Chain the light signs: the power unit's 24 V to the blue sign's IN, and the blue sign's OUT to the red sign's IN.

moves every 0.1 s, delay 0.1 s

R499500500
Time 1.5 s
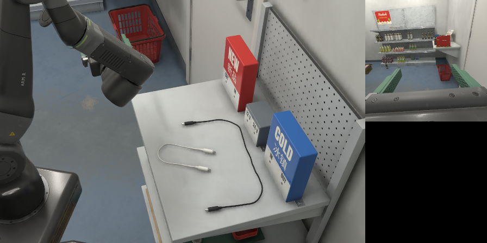C546 R442676502468507594595497532110e430585427

B503503500
B512509500
B523519500
B534527500
B541534499
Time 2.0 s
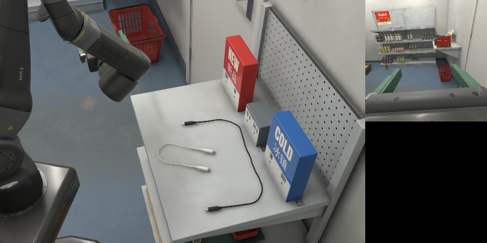C546 R437676511468507594595498532110e424585437

B546537499
B547539500
B546537500
B541533500
B533527499
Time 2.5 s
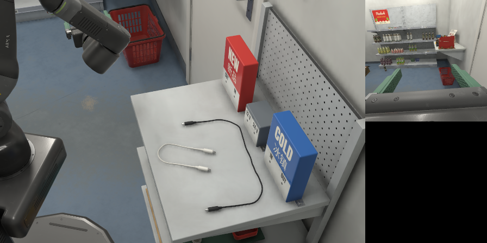C546 R423676539468507594595498532110e410585464

B523519500
B512509500
hold
hold
R500499499
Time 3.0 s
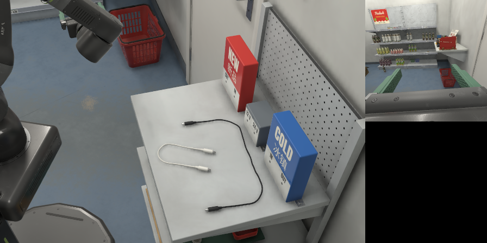C546 R419676546468507594595498532110e407585471

hold
hold
hold
hold
R500501500
R503505500499501498500
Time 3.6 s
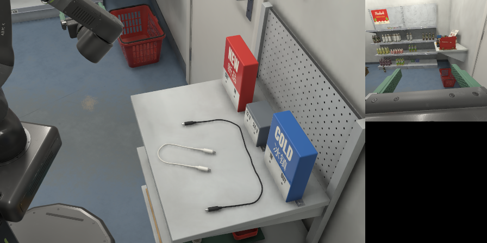C546 R419676546468507594595498532110e407585471

R509512500496503494500
R515520500494505491500
R521527499492506488500
R528535496489507484500
R535541493486507481500
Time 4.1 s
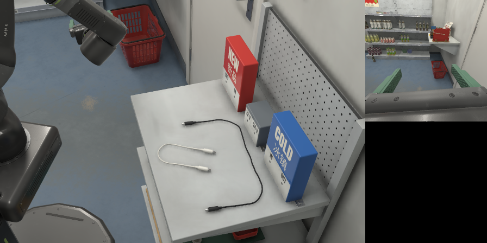C546 R429688545479523595595483525110e411587472

R540545488483507478500
R545549482481507475500
R550552475478506473500
R554552468475505472500
R556550460472504472500
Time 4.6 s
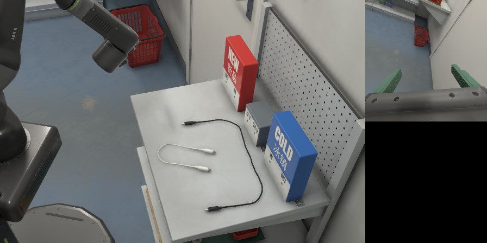C546 R452712536504555583585454526110e418590473

R558546452470503471500
R558541446468501472500
R556535441466500473500
R554527438465499475500
R550520436465498477500
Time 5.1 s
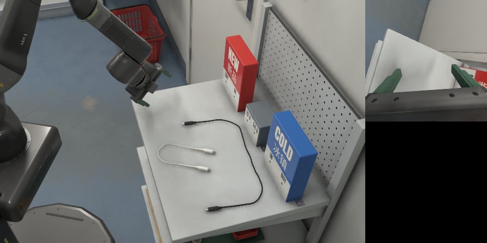C546 R485735506544581539555442560110e430598474

R545512437465498480500
R540506439466499482500
R535500444467499485500
R529496449470499487500
R523493455473499490500
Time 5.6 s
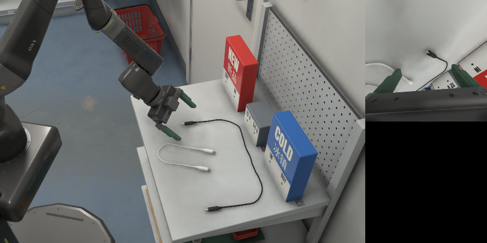C546 R506738475567574494538473588110e438605474

R518492463476499492500
R514491470481500493500
R510492478485500495500
R506494485490501497500
R503496492495501498500
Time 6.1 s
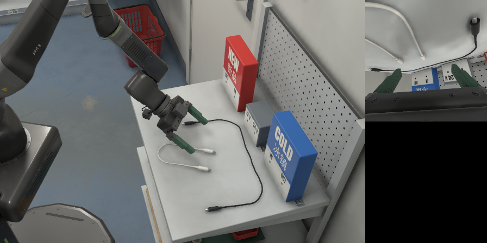C546 R513735461574561473536499593110e442608474

R500498497498500499500
hold
hold
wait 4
R498499500
hold
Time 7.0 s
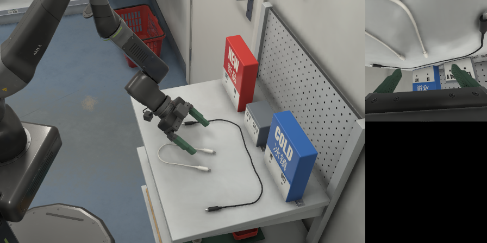C546 R513734460574560472536500593110e442608474

R499499500
hold
R500500500500500500460
R502502499500499500460
R505505498500498500460
R506507497500497500500
R506509497500497499460
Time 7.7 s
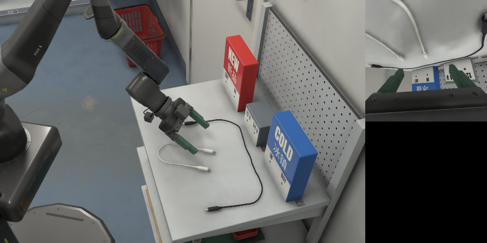C546 R515736460575561473534500594078e444610473

R507510498500496499460
R507510498500496500460
R505510498500496500460
R504510498500496499460
R503510498500498500480
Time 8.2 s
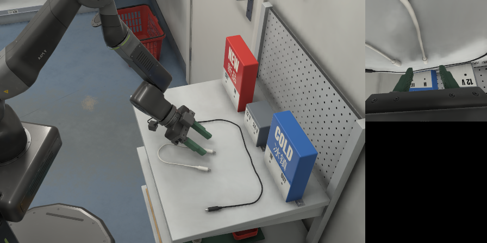C546 R519742458577560478527500596036e449616473

R502509499500499500500
R500507500
R499505500
hold
hold
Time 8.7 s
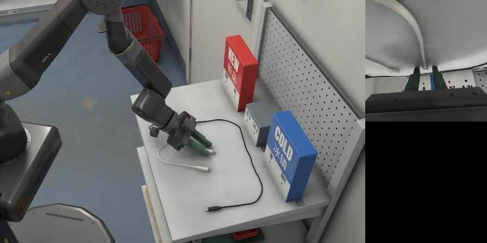C546 R520746458577560480525500597027e452619474

R499499500500500500473
hold
hold
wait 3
R502490501500498500500
R507481502500494500500
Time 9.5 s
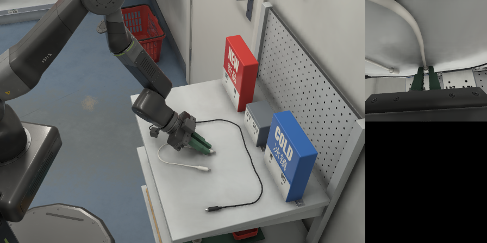C546 R520745458577560480525500597010e451618474

R515480505500488500500
R522485507500483500500
R525490509500482499500
R524495509500483499500
R523499509500484499500
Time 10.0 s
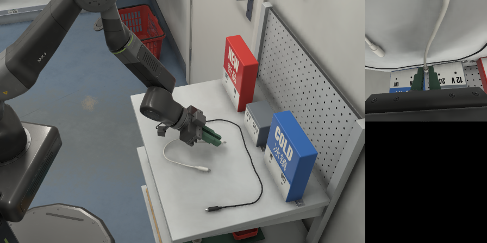C546 R530738461580560500500500600010e450616468

R523500508500486500500
R522501508500487500500
R521502508500488499500
R518502506501492499500
R514502504501495500500
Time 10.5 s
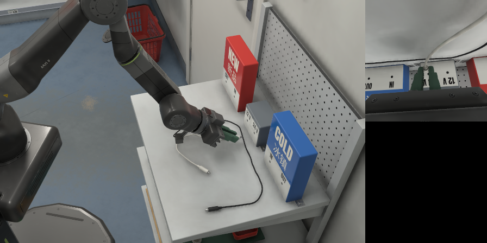C546 R542739466578560519476500597010e456622464

R508500503
hold
hold
hold
R503495500
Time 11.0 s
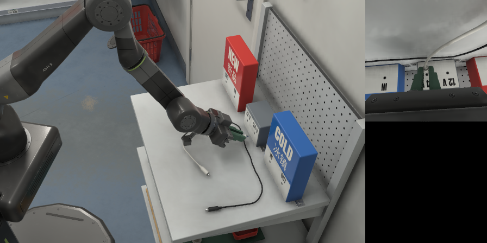C546 R545739467577560521474500596010e457623464

R507492501499499499500
R508493502
R508497502500500500500
R507498502
R507499502
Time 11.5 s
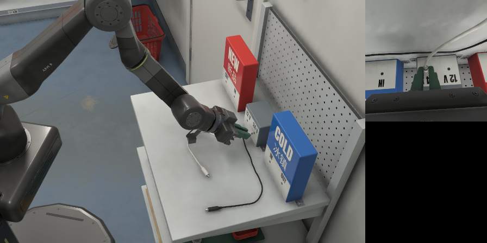C546 R549737467577560521473500596010e457623463

R507498502
R508498502
R509498502
R510499503
hold
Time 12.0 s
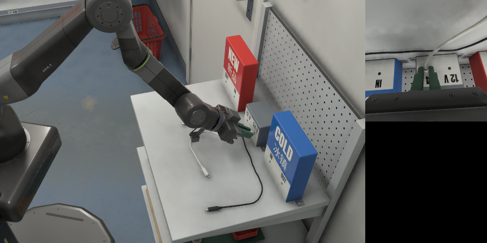C546 R552737468576561521473500596011e458624464

R506498501
hold
hold
R501498500
R498498499
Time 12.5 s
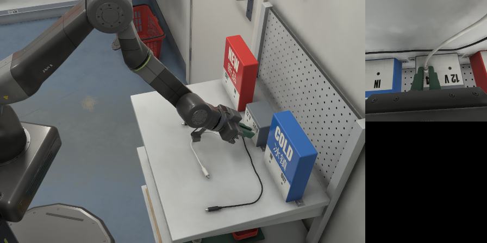C546 R552737468576561521473500596010e458624464

R497498499
hold
hold
R499498499500500500517
hold
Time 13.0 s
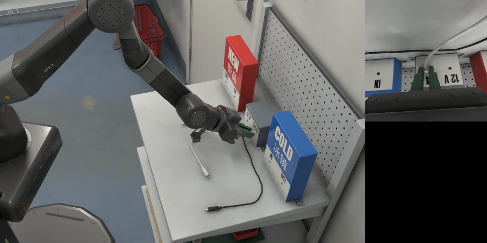C546 R552737468577560522473500596010e458624464

R500498499
hold
hold
hold
hold
hold
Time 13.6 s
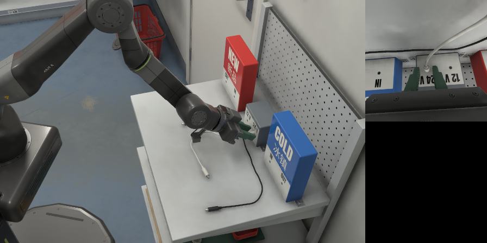C546 R552737468577560522473500596027e458624464

R491492497
R483484494
R478481491500504499500
R478484491500508500500
R481489493500510500500
R484492493500510500500
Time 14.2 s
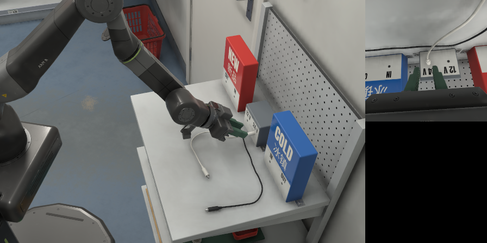C546 R543730464579560516480500598027e450614464

R486494493500510500500
R488495494500509500500
R488496495500509501500
R488497494500510501500
R488496494500511500500
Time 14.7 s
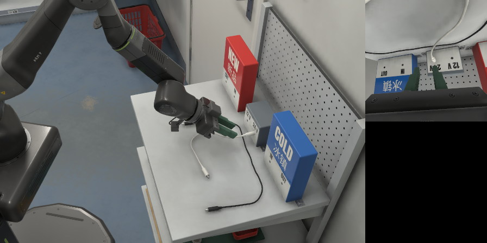C546 R537727461580560502498500600027e445609465

R487498493500512500500
R485498491500514500500
R483499489500517500500
R481500487500521500500
R479501486500525501500
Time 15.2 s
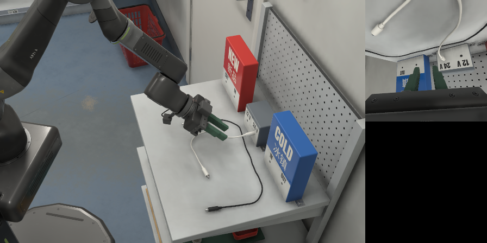C546 R529726456578559480524500597027e442606466

R478503484500528501500
R478505483500529500500
R480507484500530500500
R482508485501530500500
R484510485501528500500
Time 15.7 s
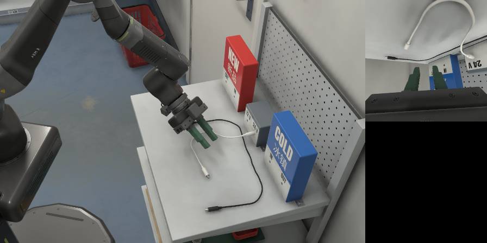C546 R519728449561560448565500576027e444608468

R487511486500525500500
R492511489500519500500
R496510492500513500500
R498505495500507500500
hold
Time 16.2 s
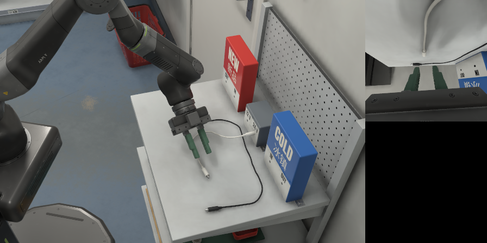C546 R514735442534560428590500543027e451617469

hold
hold
R501504497500501500500
R502509493500502500500
R503513491500503500500
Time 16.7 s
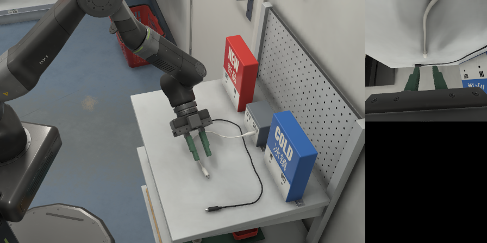C546 R515736441533560427591500541027e452617469

R503514491500504499500
R503516493500504500500
R502517495
R501513497500501500500
R499507498
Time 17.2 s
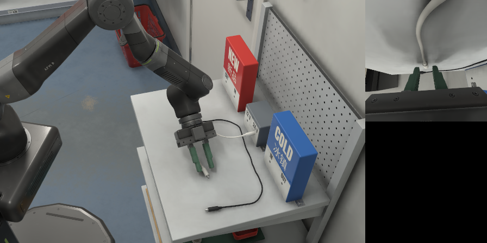C546 R516745437529560425593500536027e458625467

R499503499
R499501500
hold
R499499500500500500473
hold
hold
